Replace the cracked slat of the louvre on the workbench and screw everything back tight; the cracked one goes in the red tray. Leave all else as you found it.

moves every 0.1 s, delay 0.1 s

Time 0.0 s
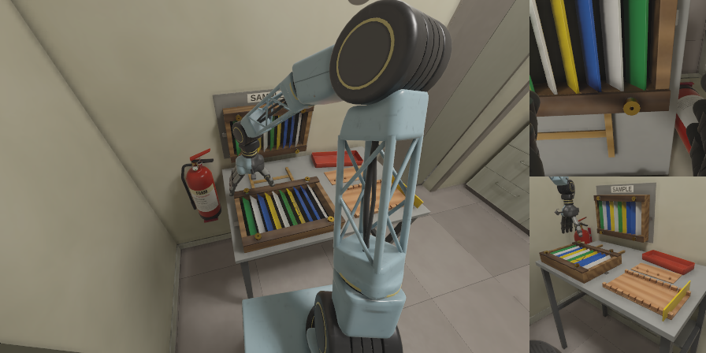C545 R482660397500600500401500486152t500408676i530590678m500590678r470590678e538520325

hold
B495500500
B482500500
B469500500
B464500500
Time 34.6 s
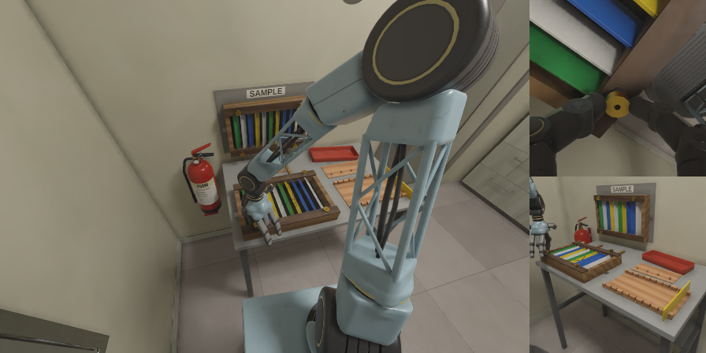C545 R488677359500600500579500439021t500476675i530595676m500520678r470595676e547517319

R500497500500494500500e510503503
R500497499
hold
hold
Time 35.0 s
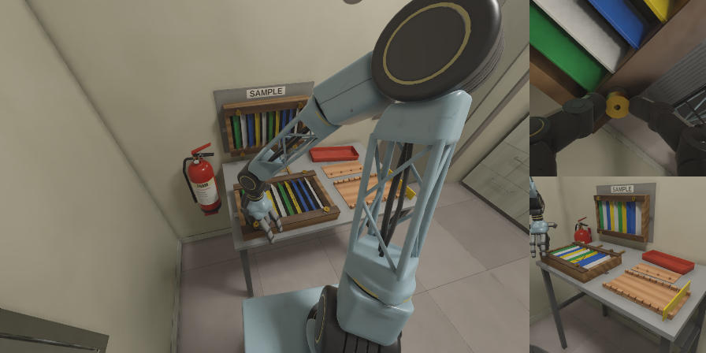C545 R488676358500600500582500443021t500476675i530595676m500520678r470595676e550517319

hold
R500498500
R500495501
R501491501500502500500e507498495
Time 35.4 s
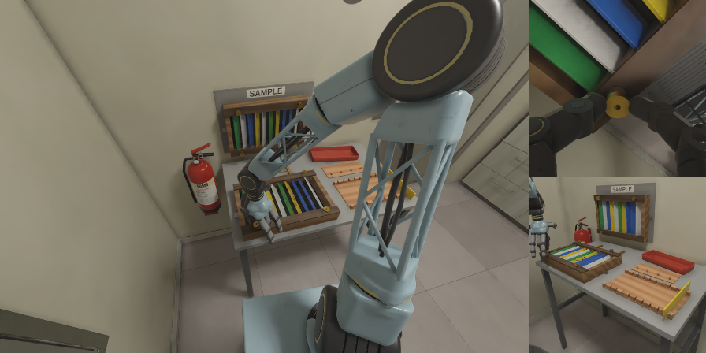C545 R488675358500600500582500443021t500476675i530595676m500520678r470595676e550517318

R504488502500505500500e510497492
R512486505500514500500e515497491
R519487508499524500500e520498491
R527491512499534500500e518498490
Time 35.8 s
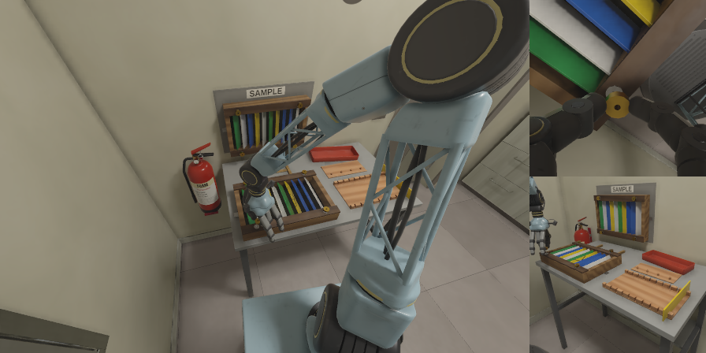C545 R493670361500600500566500425021t500476675i530595676m500520678r470595676e556516315

R533496515499541500500e508496486
R538498518500547500500e500493484
R541499519500552500500
R545500521500555499500
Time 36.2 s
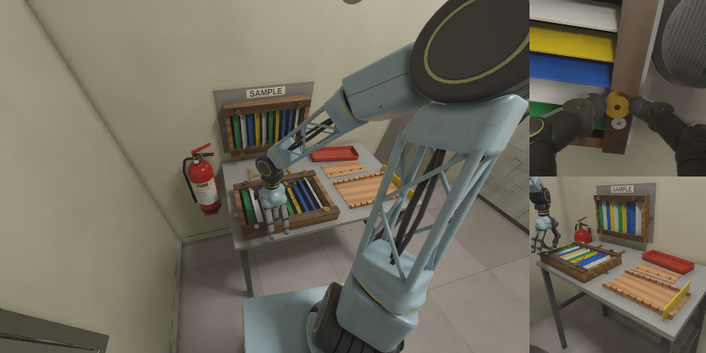C545 R508669368499600500505500400021t500476675i530595676m500520678r470595676e558514309

R545500521500556499500
R544500521500556499500
R545499521500556500500
R545499520500555500500
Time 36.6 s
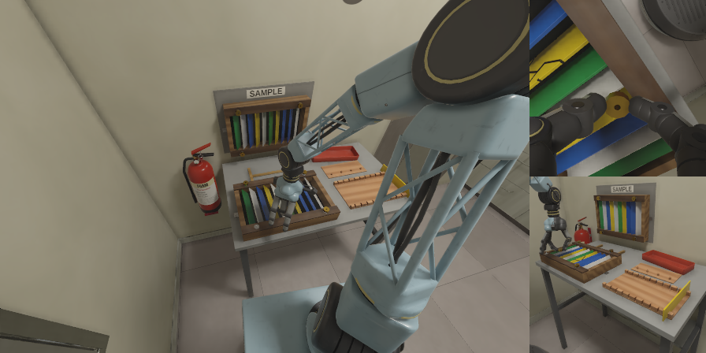C545 R524669375499600499441499420021t500476675i530595676m500520678r470595676e557513307

R545500520500555500500
R544500520500556499500
R544500520499556499500
R544499521500556500500
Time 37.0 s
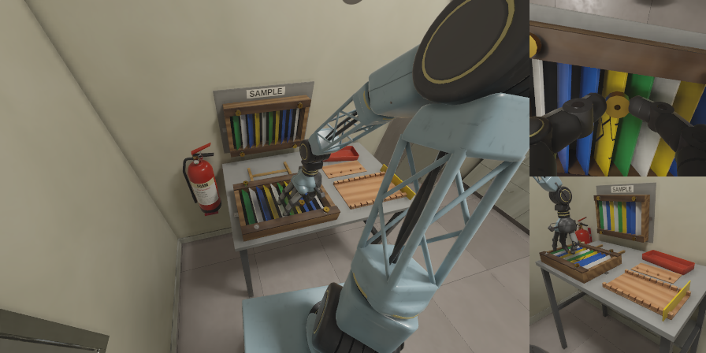C545 R542669383499600500401499485021t500476675i530595676m500520678r470595676e558514308

R545500520500555500500
R545500520500556500500
R544500520500556499500
R544500521500556499500
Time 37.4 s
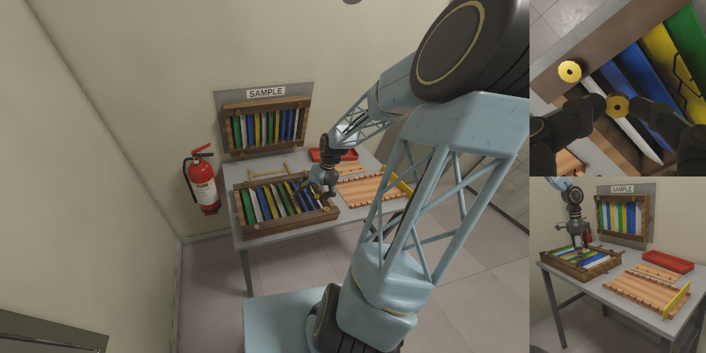C545 R560669391498600500419498559021t500476675i530595676m500520678r470595676e559515312

R544499520501555499500
R544499520501556500500
R544500520501556500500
R544500521500556500500
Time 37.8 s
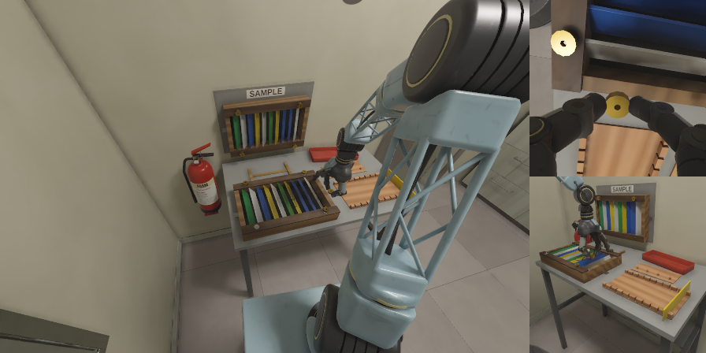C545 R578669399499600502484498599021t500476675i530595676m500520678r470595676e560518318

R544500521500555499500
R544500520500555499500
R543501520501554499500e503513521
R539506518501549499500
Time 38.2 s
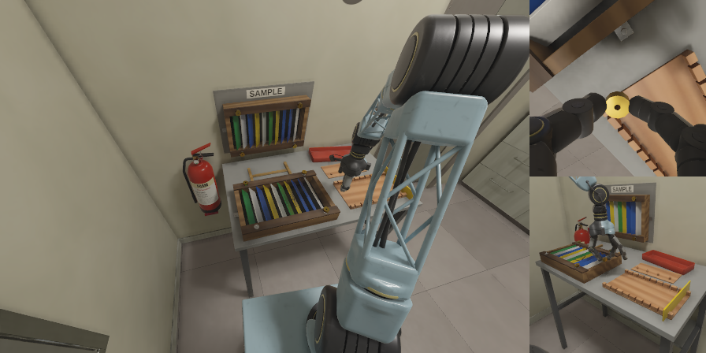C545 R596669407501600501557498582021t500476675i530595676m500520678r470595676e561523327

R533512515501541499500
R523520511501531499500
R516526507500521500500
R511532504500513500500
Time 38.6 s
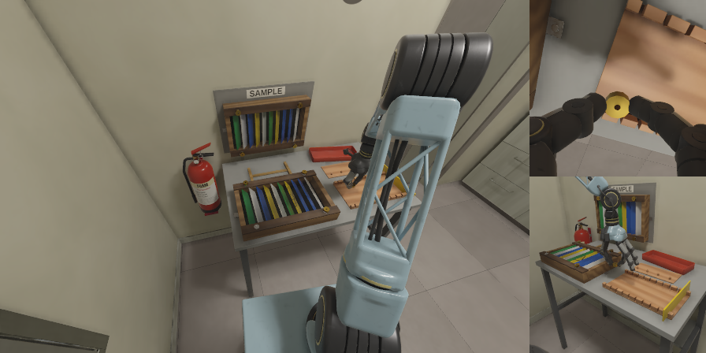C545 R607678412502600501589498545021t500476675i530595676m500520678r470595676e563529336

R507535504500510500500
R505532503501507499500
R504527502501505499500
R503520501501504499500
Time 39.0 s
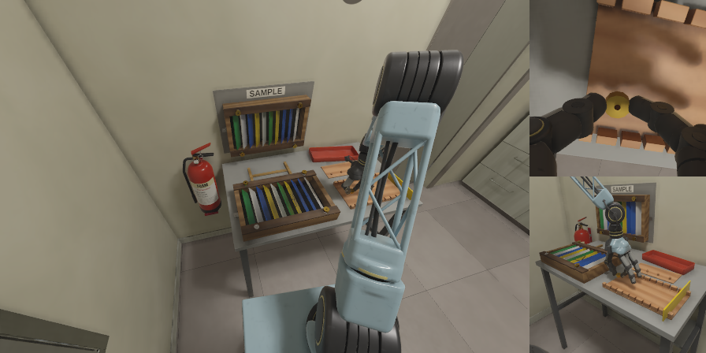C545 R609690413502600501593498536021t500476675i530595676m500520678r470595676e565536344

R502515500
R501508500
R500504499500500500500
hold
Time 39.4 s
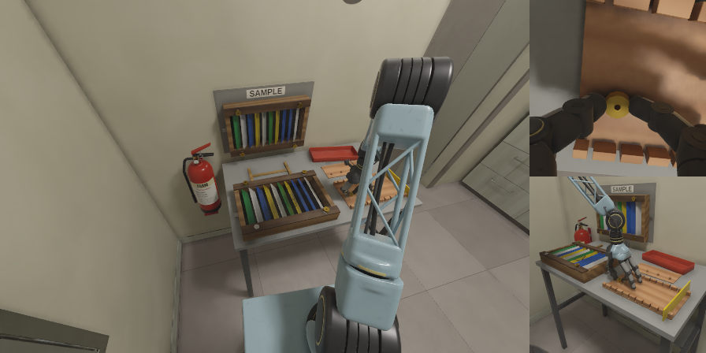C545 R609694413503600501594497535021t500476675i530595676m500520678r470595676e566539347

hold
hold
R500499500t500513495m500480492
Rt500506498m500491497
Rt500499500m500500501
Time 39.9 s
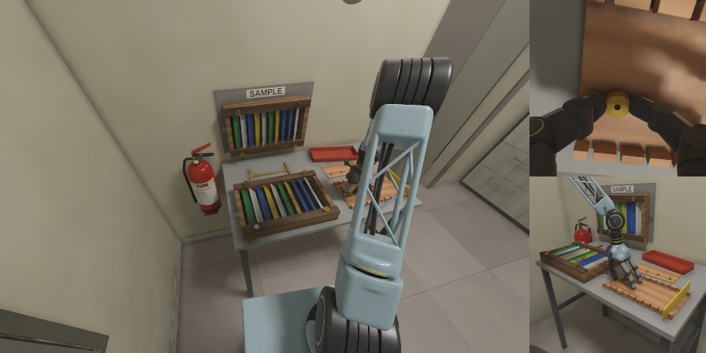C545 R609694413503600501594497535021t500476675i530595676m500521678r470595676e566539347

R500499500m500501500
Rt500499500
Rt500499500m500500499
R500498500t500498500m500501499
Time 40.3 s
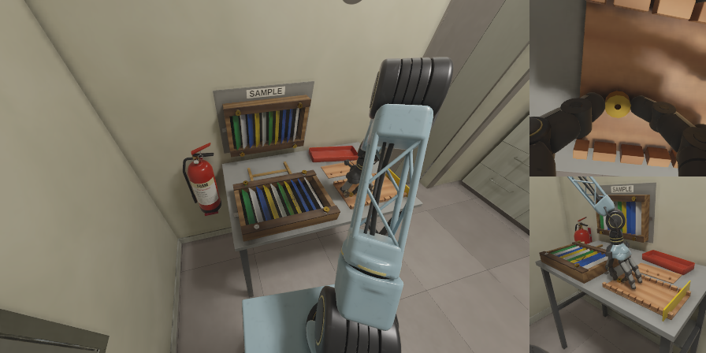C545 R609693413503600501594497535025t500475676i530595676m500523679r470595676e566539347

R500496500t500494500i500505497m500506499r500505497
R500492500t500492500i500517491m500508500r500517491
R500488500t500495500i500520488m500506500r500520488
R500482500t500498500i500516490r500516490
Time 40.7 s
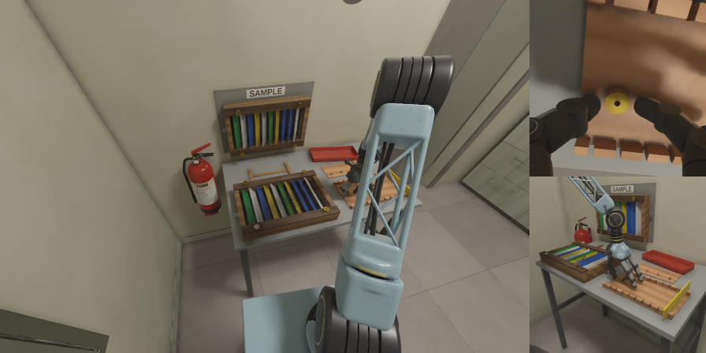C545 R609690413503600501594497535038t500468676i530611668m500530678r470611668e565537345

R500477500i500514490r500514490
R500473500i500511491r500511491
R500472500
R498471500500501500500i500503497r500503497
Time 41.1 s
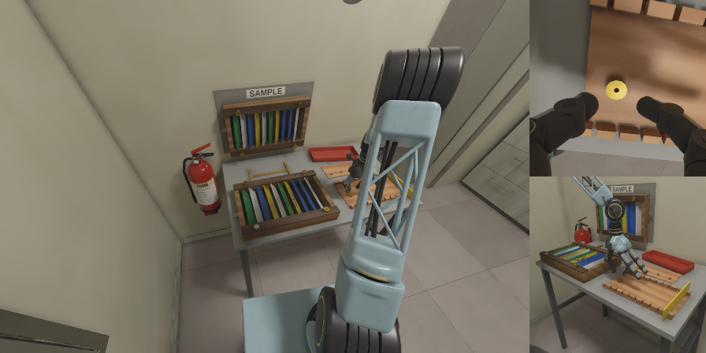C545 R609681413503600501594497535039t500468676i530620661m500530678r470620661e563533340

R495473500500502501500i500505496r500505496
R485476500500506501500i500505496r500505496
R474482501499510500500i500505496r500505496
R458488502499515500500
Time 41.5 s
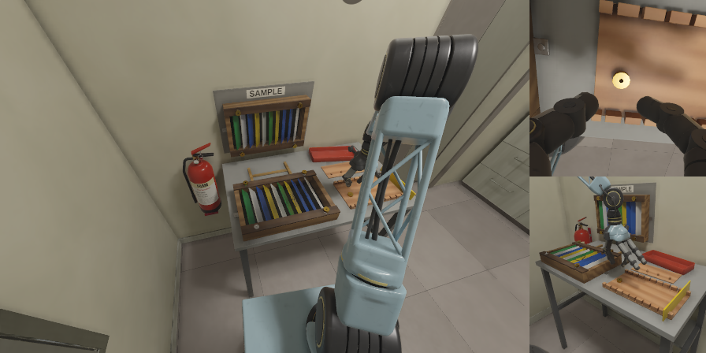C545 R604671413502600501596498528039t500468676i530624658m500530678r470624658e557528335

R446493503499519500500
R438497503500523501500
R433500503500525501500
R431500503500525501500
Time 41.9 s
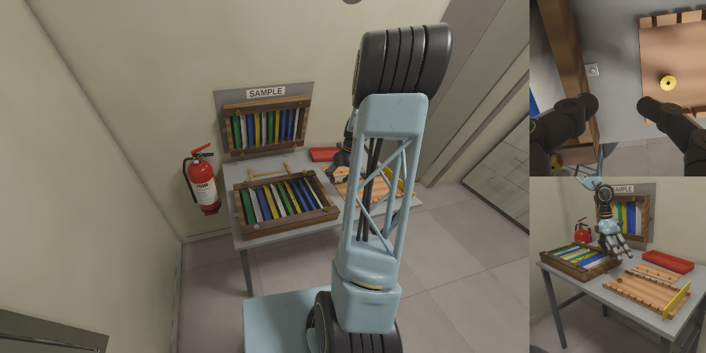C545 R581669415502600500600498498039t500468676i530625657m500530678r470625657e544525333

R431500503500525500500
R431499503500526500500
R431500503500526501500
R431500503500526501500
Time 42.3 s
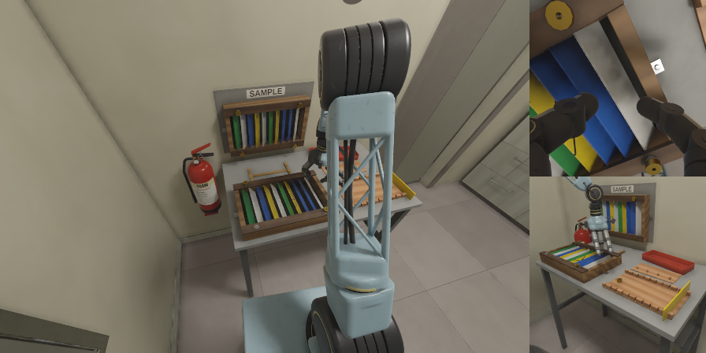C545 R553669416502600500593498463039t500468676i530625657m500530678r470625657e528525331

R431500503500525501500e467503495
R431500503500525501500
R431500503500526501500
R431500503500526501500
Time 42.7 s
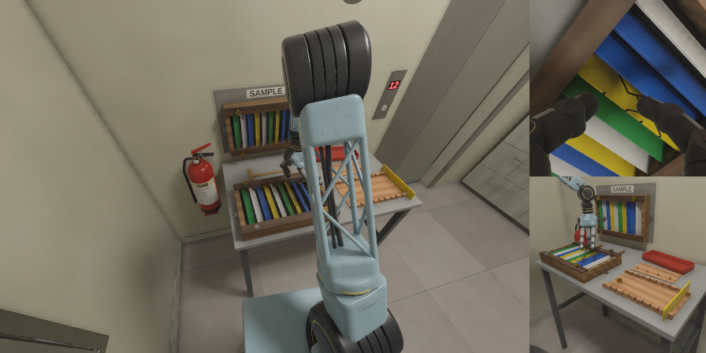C545 R522669418501600500570499429039t500468676i530625657m500530678r470625657e513526329

R431501503500526501500
R432501503500526501500
R432500503500525501500
R433501502500524500500
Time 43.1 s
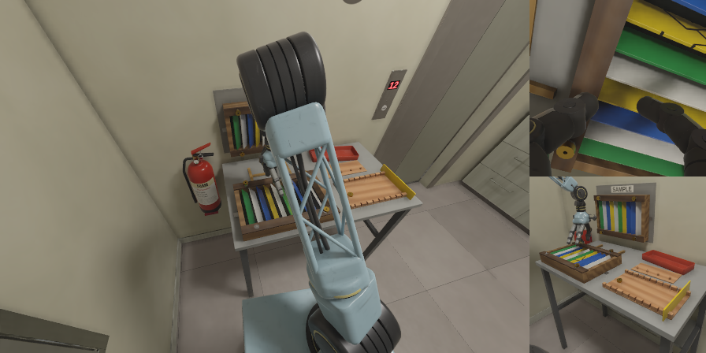C545 R495669419500600499541499409039t500468676i530625657m500530678r470625657e498530327

R437502502501523500500
R448504502501520501500e461516493
R459505502501516501500e461518492
R474505501500510501500e468516493
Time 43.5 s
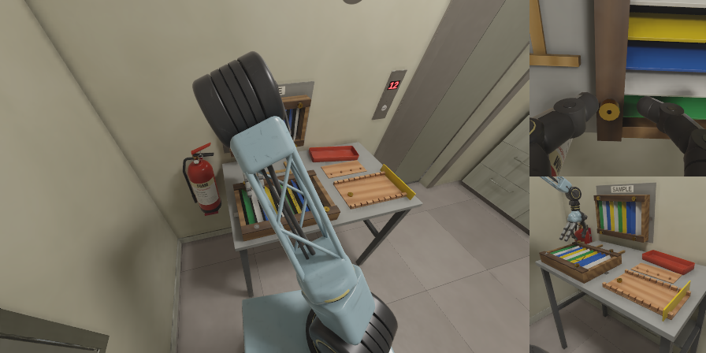C545 R476671420500600500518500402039t500468676i530625657m500530678r470625657e481537324

R485504501500505500500e480511496
R495502501e491505498
Re498501500
hold
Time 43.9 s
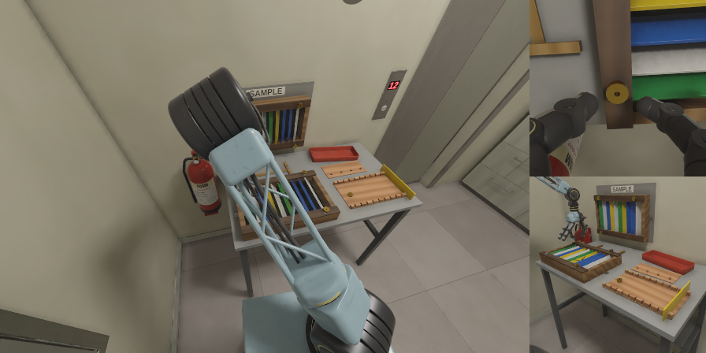C545 R472672420500600500513500401039t500468676i530625657m500530678r470625657e476540323

R501500500
hold
hold
R501504500500501500500e496503499
R501508500e491507499
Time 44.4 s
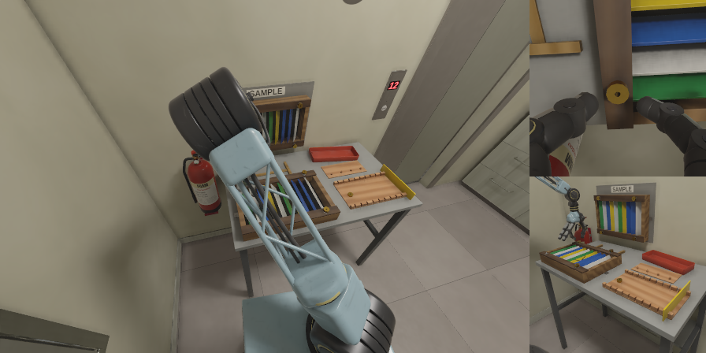C545 R472672420500600500513500401039t500468676i530625657m500530678r470625657e476540323

R501513500500501500500e486511500
R500513499500501501500e483513499
R501511500e484512499
R500507500e488509499
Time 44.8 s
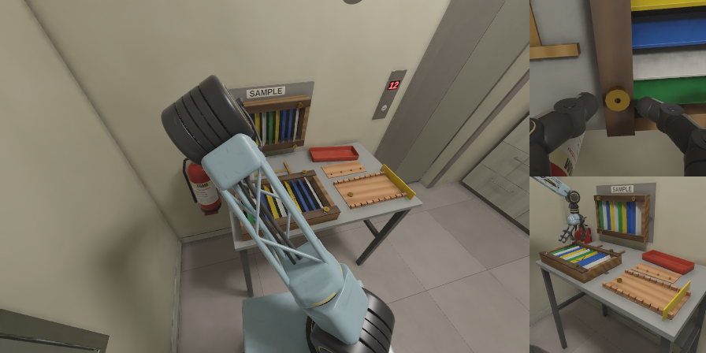C545 R472677420500600500511500401039t500468676i530625657m500530678r470625657e470545323

R500503500
hold
hold
hold
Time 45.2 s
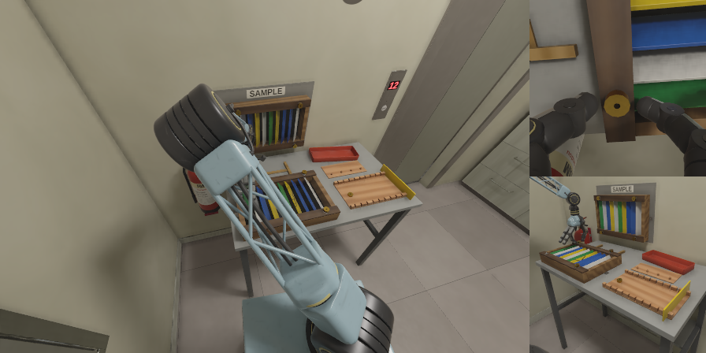C545 R472678420500600500512500401039t500468676i530625657m500530678r470625657e468546323

R500500500t500503500m500497500
R500501500t500505500m500495500
hold
Rt500505500m500495500
Rt500505500m500495500
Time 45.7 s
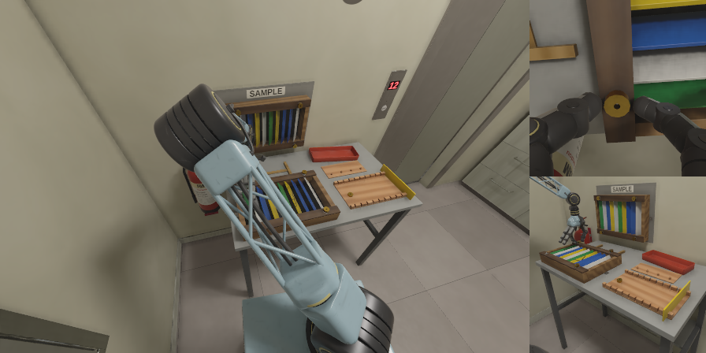C545 R472678420500600500512500401029t500473676i530625657m500525678r470625657e468546323

Rt500505500m500495500
Rt500501500m500495500
R500500500500497499500t500501500m500499500
R500500500500480499500t500512496i500496503m500482493r500496503
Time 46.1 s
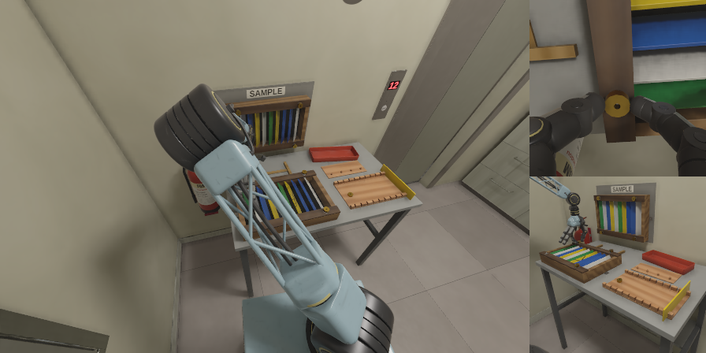C545 R472678420500600500515500401024t500475676i530625657m500522678r470625657e468546323

R500500500500462500500t500523490i500493506m500466483r500493506
R501499500500452500500t500531485i500493506m500456475r500493506
R500499500500450500500t500529486i500492506r500492506
R500499500500450500500t500530486i500492506r500492506
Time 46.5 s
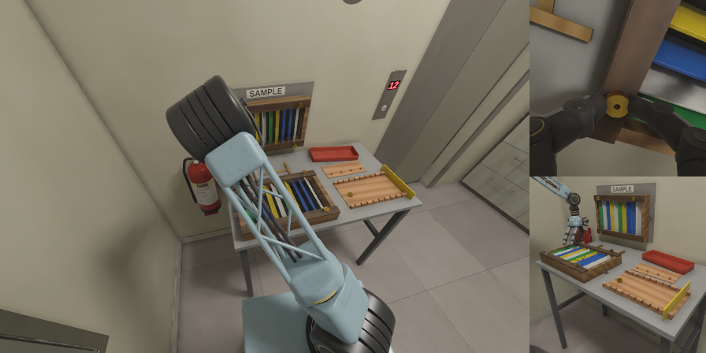C545 R472678420500600500566500425019t500478675i530618663m500520677r470618663e475542326

R500499500500453501500i500492506r500492506
R500499500500470501500i500492505r500492505
R500499499500488500500i500492505r500492505
R500499499500498500500i500492505r500492505
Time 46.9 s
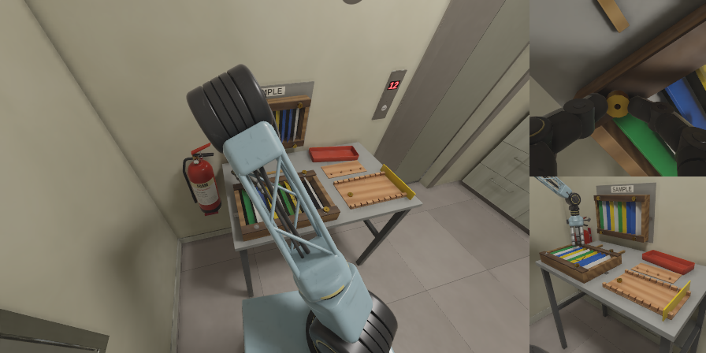C545 R472678420500600500592500461019t500478675i530607670m500520677r470607670e481540328

Rt500529487i500492505r500492505
Ri500492505r500492505
Rt500515494i500498501m500477490r500498501
R500498499t500501500i500505497m500499500r500505497
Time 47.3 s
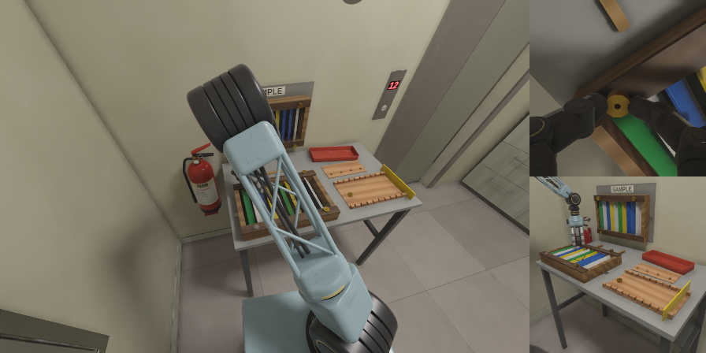C545 R472678420500600500592500461019t500478675i530600675m500520677r470600675e481540328

Rt500499500i500506496m500501500r500506496
hold
R503498499t500500499m500500499
R508498497t500500499
